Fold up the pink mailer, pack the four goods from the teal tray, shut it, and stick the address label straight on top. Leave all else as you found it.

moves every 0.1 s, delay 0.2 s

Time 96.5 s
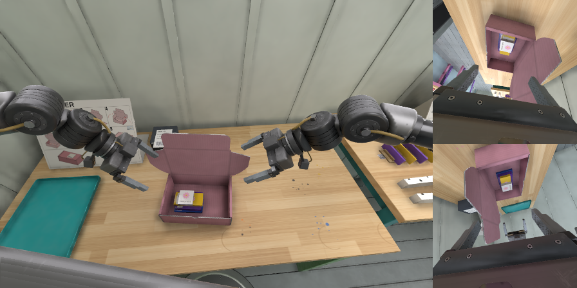C550 R519612329420560502497499400110e627564295 L447618326562578497505500600108e353550295 E508549

R488519537500497527500 L512504558497504463500
R487528524500497524500 L517520547497503465500
R486533513499498521500 L520535530498503468500
R487531504499499516500 L517540513498502475500
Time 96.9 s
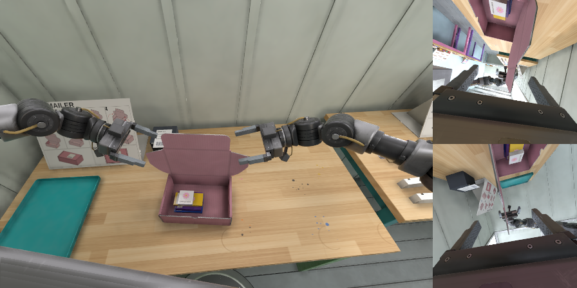C550 R514617347402521497503500400110e617585296 L448613347594532489512501599108e357564299 E508549

R489523500500499511500 L512534503498501483500
R494513499500500506500 L507521499499500490500
hold
hold
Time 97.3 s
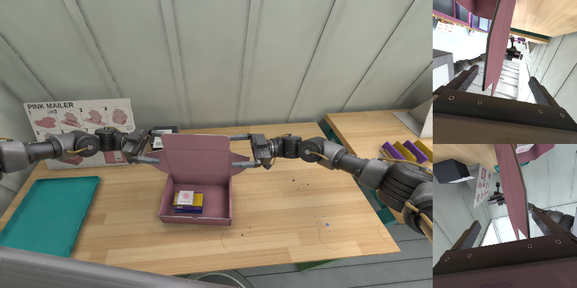C550 R510627349400502494506500400110e609596296 L454626352599503484516500599108e366582305 E508549

hold
L500501500
R498500500 L501501501
R494500500 L505501501
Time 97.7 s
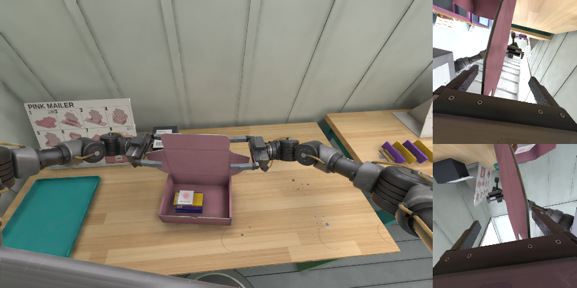C550 R509628350400500495505500400110e607598296 L455628352599500485515500599108e367585305 E508549

R492499498 L508500498
R492499494 L509500493
R493500489 L506500488
R494500484500501500500 L504499484500499500500
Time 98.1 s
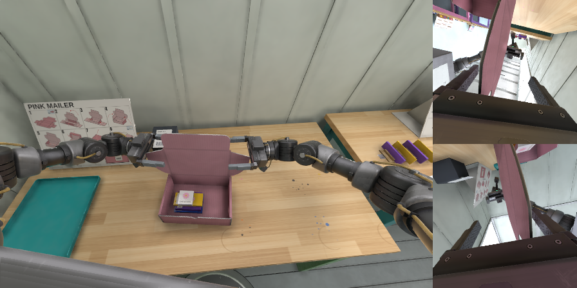C550 R507628349400500495505500400110e607598296 L457628352599500485515500599108e368586305 E508549

R494500482500502500500 L505499482500498500500
R490500480500504500500 L509499480500496500500e491497491
R485500481500505501500 L514499480500495500500
R481500484500506501500e503511490 L518499483500494500500
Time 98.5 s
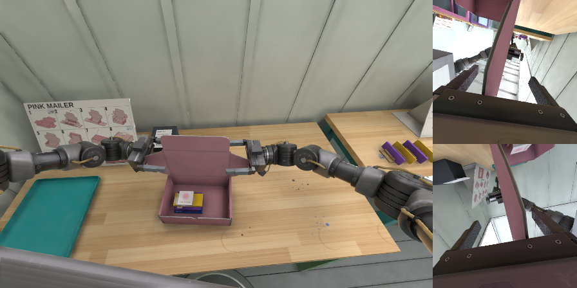C550 R505628344400500496504500400110e610600293 L458629346599500486514500599108e365585302 E508549

R479500488500507501500 L520499487500493500500
R478500492500508500500 L520500491500492500500
R478500496500508500500 L521500494500493499500
R479500499500507500500 L520500497500493499500
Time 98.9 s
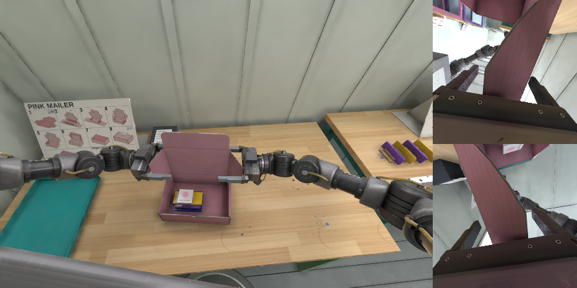C550 R499628338400500504496500400110e611604289 L464628339600500494506500600108e362584299 E508549

R483500501500506500500 L517500500500494500500
R489500502 L512500501500496500500
R493500501500501500460 L507500501500498500460
R497500501500501500460 L503500500500499500460
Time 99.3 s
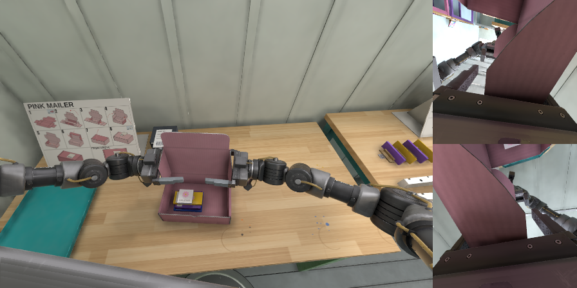C550 R491628337401500514486500401110e608609287 L472628338600500504496500600108e363588298 E508549

R499500500500501500460 L501500500500500500460
R500500500500500500460 L501500500500500500464
R500500500500500500471
L501499499
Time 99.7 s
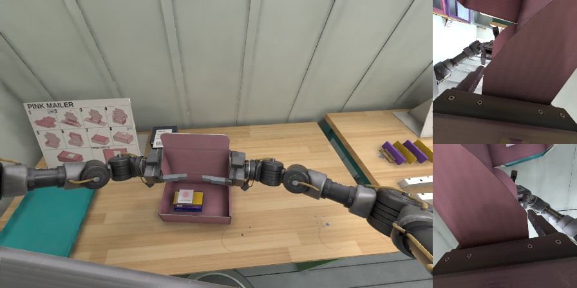C550 R489628337401500516484500401087e607610287 L474628338600500506494500600080e363588298 E508549

hold
hold
R500500499
R500500498501500500500 L501500499501500500490
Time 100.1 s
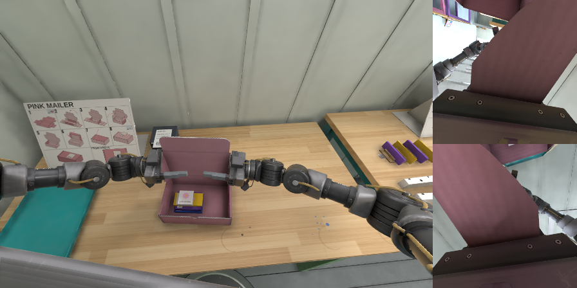C550 R489628337401500516484500401064e607610287 L474628338600500506494500600064e363588298 E508549

R500501496504500500490 L501500496504501500500
R499502492508499500500 L500502492508501500500
R499504488512499500500 L500503488512500499500
R499506484516500500500 L500505484516500499500
R499507482518500500500 L500507482518501499500
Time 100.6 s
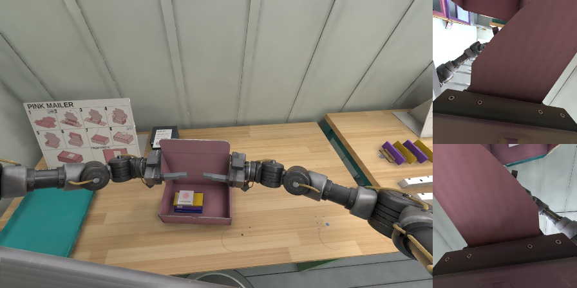C550 R489629335401499516484508402064e607611286 L474629336600499506494492600063e363589297 E508549

R499509481519499499500 L500509481519501499500e500503498
R499511482519499499500 L500510482519501499500
R499512483519499499500 L500512483519501499500
R499513484519500500500 L500512484519500499500
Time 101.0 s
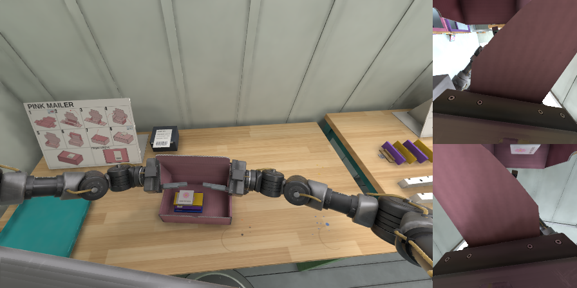C550 R488632328401497515485533407063e608613283 L473632329600496505494467594063e363591296 E508549

R499513485517500500500 L500512485518500500500
R499513487516499499500e497502499 L500513487516501500500
R499512490514499499500e497501501 L500511490514501500500
R500509493511500500529 L500509493511500500500
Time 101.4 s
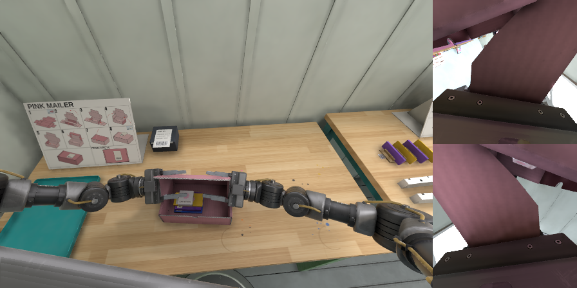C550 R488636322401494514485554417063e608615280 L473636323600494505493446584063e363593294 E508549

R501505496 L500505496
R508502497501500499500
R522501497499500498500 L500500499500501501500
R536502496498501497500
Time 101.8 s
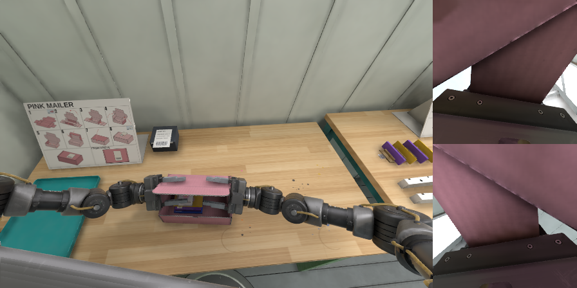C550 R489640319401493513485567427085e609616279 L473640320600492503492434574063e364596294 E508549

R546503495498501497500 L501500500
R551503494498502497500
R551502494498502497500e535478481
R543496496496503493478e533473485
